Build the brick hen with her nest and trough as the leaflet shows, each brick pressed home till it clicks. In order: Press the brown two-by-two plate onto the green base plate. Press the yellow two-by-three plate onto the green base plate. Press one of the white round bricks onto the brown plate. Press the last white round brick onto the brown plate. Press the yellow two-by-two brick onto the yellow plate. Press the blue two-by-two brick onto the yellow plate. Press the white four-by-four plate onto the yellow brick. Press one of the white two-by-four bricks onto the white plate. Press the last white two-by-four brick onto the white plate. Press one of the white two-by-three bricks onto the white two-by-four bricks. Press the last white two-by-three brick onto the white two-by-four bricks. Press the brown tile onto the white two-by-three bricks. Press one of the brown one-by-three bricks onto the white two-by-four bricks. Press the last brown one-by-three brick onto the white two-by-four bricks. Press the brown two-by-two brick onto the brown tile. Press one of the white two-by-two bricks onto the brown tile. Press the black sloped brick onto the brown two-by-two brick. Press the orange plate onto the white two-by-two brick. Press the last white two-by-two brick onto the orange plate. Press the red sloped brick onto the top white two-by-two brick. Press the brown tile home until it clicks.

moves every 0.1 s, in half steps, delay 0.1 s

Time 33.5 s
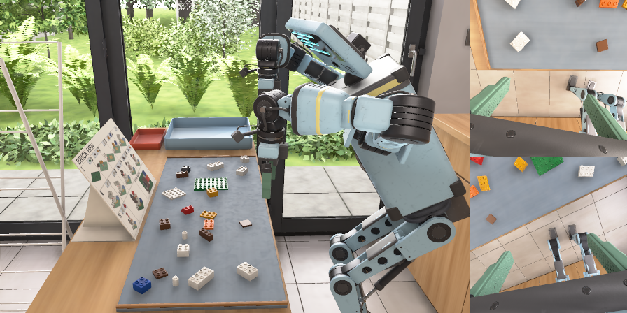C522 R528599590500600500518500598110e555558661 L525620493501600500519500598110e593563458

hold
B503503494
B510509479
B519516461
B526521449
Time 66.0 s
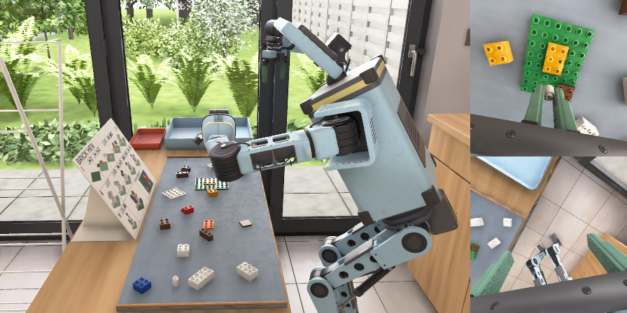C522 R543590701500600500570500572110e607569726 L488660609500600500494500600015e496617532

L506516523
hold
L500500500
hold
hold
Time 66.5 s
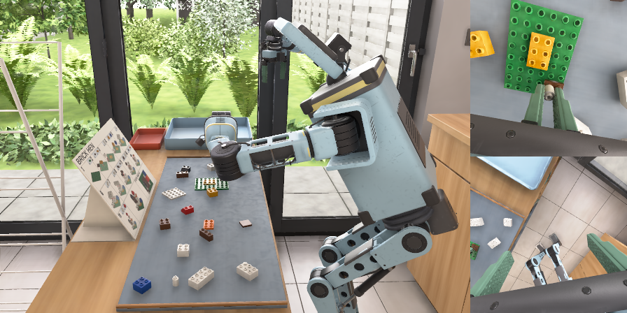C522 R543589701500600500570500572110e607569726 L489663614500600500494500600015e496619537

L499502498
L499506498498500501500
L499508498
L500508500
L500508500
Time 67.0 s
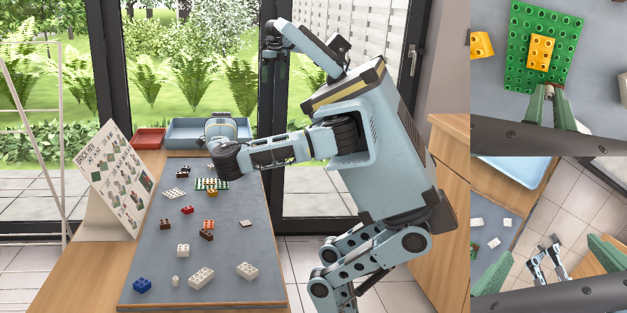C522 R543590701500600500570500572110e607569726 L488664614499600500494500600015e497619538

L500508500
L500508500
L500512500
L500514500
L500516500
L500518500
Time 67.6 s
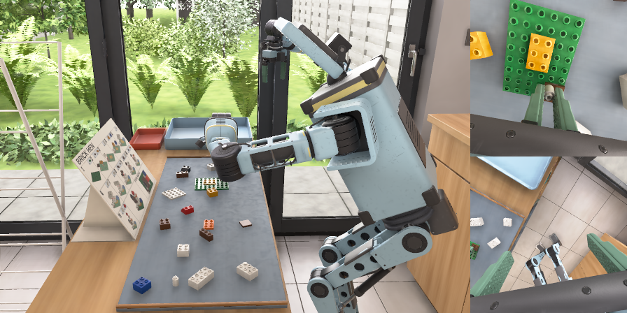C522 R543589701500600500570500572110e607569726 L488665614499600500494500600015e497620537

hold
hold
L500506500
L500496500
L500494500
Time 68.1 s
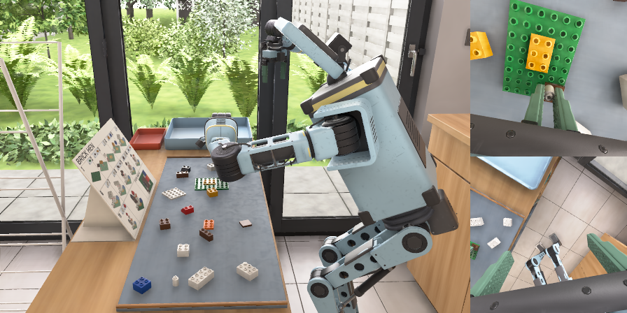C522 R543590701500600500570500572110e607569726 L488665614499600500494500600015e497620537

L500494500
hold
hold
hold
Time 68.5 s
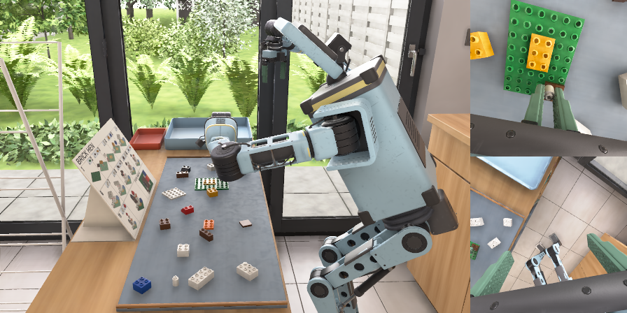C522 R543590701500600500570500572110e607569726 L488664614499600500494500600015e497620538

L500502500
hold
L502504499
L502506499
L500506500
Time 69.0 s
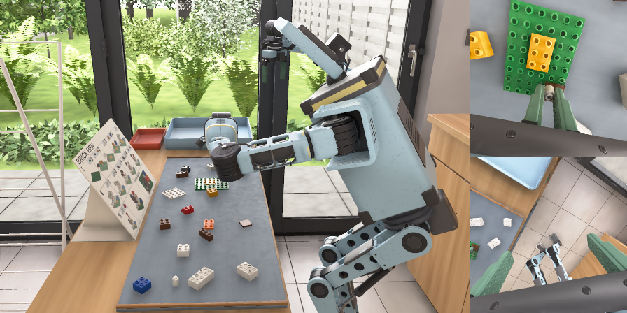C522 R543590701500600500570500572110e607569726 L489665614499600500494500600015e497620537

L497502503
L500502503
L504502502
L503506500
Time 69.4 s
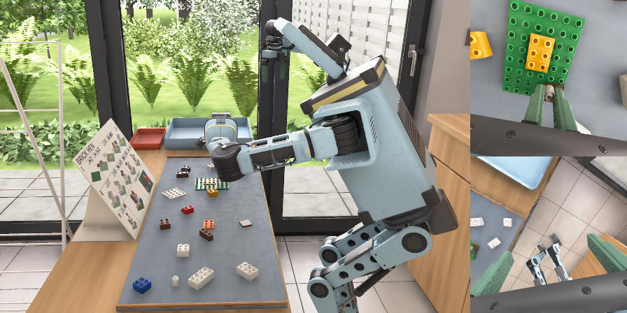C522 R543590701500600500570500572110e607569726 L489665614499600500494500600015e497620538

L499508498
L499510498
L499510498
L499508498
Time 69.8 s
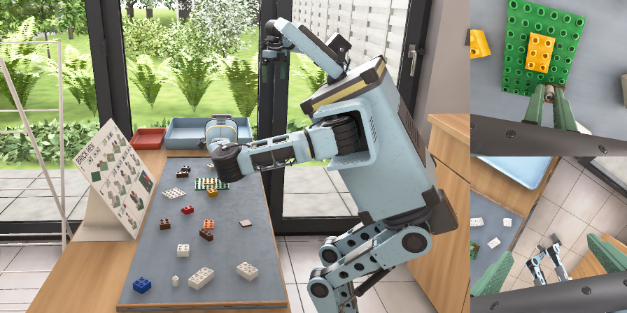C522 R543590701500600500570500572110e607569726 L489666614499600500494500600015e497621538

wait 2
L499504498e498494501
L500500500498500501510
L500500500500500500508
hold
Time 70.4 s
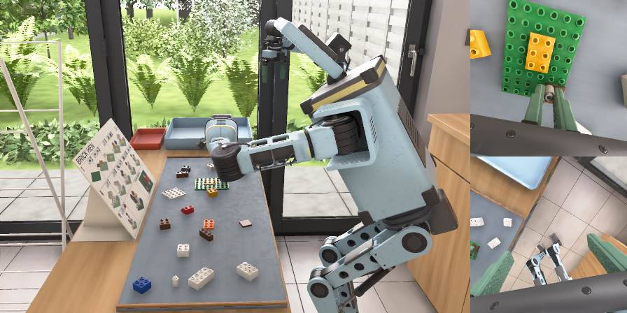C522 R543590701500600500570500572110e607569726 L489666614499600499494501600019e497620538

hold
hold
hold
L498476501
L499452496
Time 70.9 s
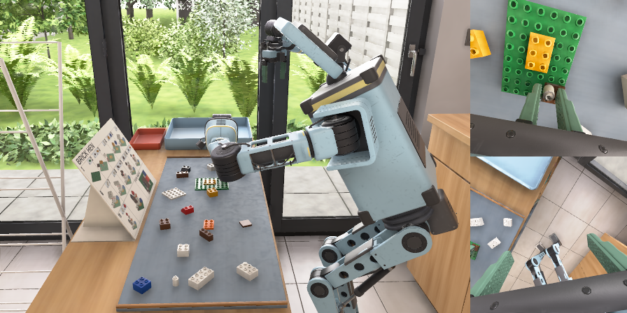C522 R543590701500600500570500572110e607569726 L489666614499600500494500600023e497620537

L496450473
L491462445500500500504
L488472416
L486480401e505486405
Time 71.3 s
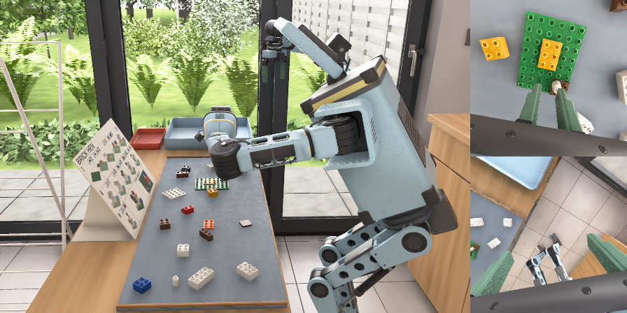C522 R543590701500600500570500572110e607569726 L488656608499600500494500600023e496616532

L485488393e513488399
L484490392e520488398
L485492391
L484492389
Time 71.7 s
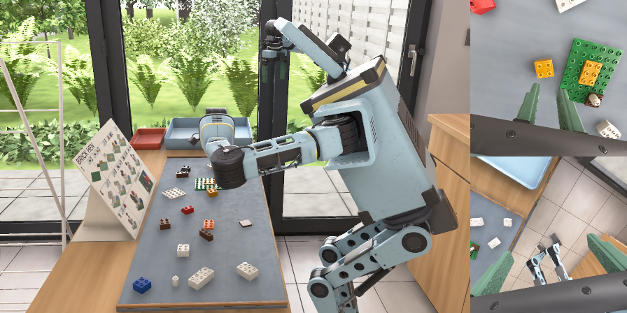C522 R543590701500600500570500572110e607569726 L484653585499600500494500600027e498613510

L484496392
L484498392
L484498389
L484498389
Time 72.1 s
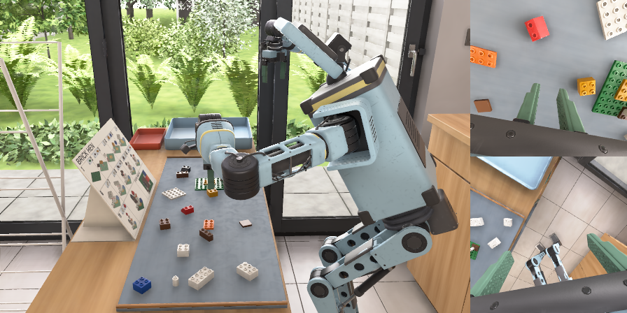C522 R543590701500600500570500572110e607569726 L481652562499600500494500600027e507611490

L484500392
L484502389
L484502389
L484502389
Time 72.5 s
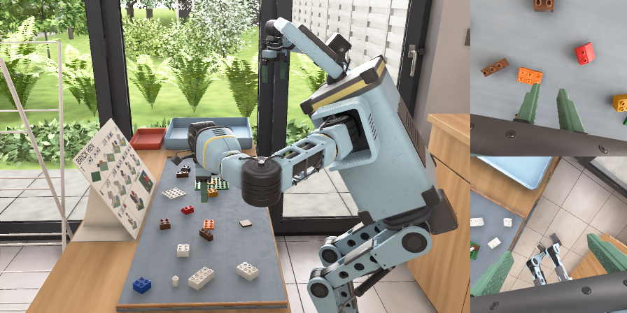C522 R543590701500600500570500572110e607569726 L477652538499600500494500600027e519607473

L482504390
L485506391
L484506389
L484506389
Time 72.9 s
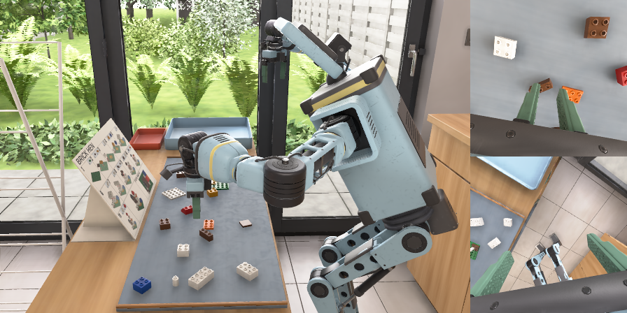C522 R543590701500600500570500572110e607569726 L473653514500600500494500600027e531601463

L485508391
L485510391
L485514391497498500500
L485516393
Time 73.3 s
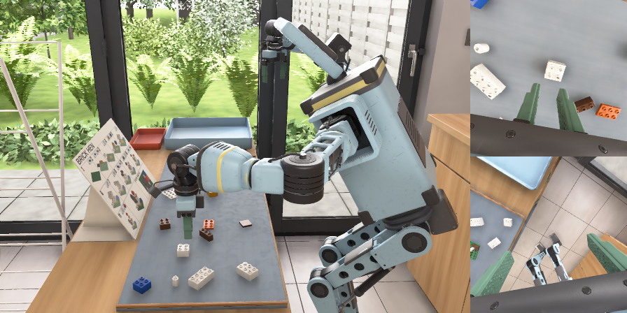C522 R543590701500600500570500572110e607569726 L470655490500600501494499600027e540597458

L486518398
L488518406
L492524427
L493526451
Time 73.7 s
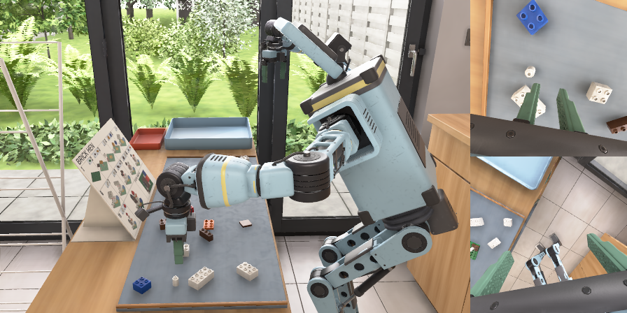C522 R543590701500600500570500572110e607569726 L466659468500600500493500600027e542595457

L497516474
L499504493
hold
hold
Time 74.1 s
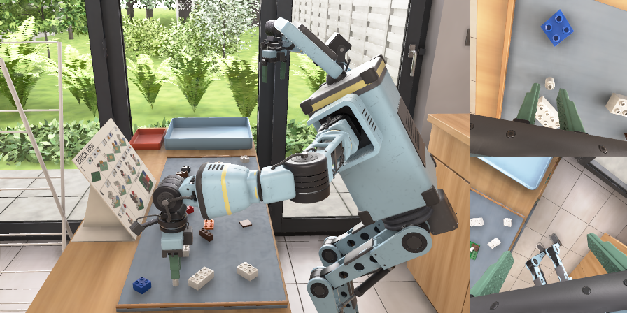C522 R543590701500600500570500572110e607569726 L465662462500600500493500600027e541596457

hold
L498506501
L497514503
L497528503
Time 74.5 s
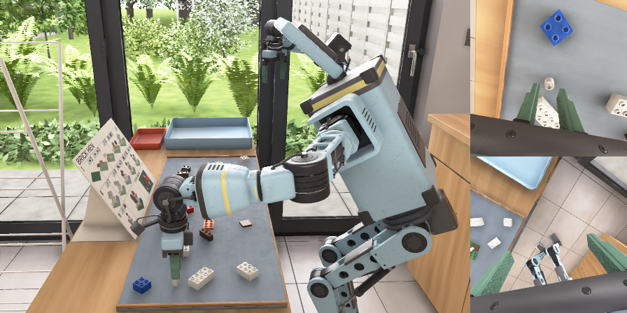C522 R543590701500600500570500572110e607569726 L465663462500600500493500600027e541596457

L500536500
L500528500
L500512500
hold
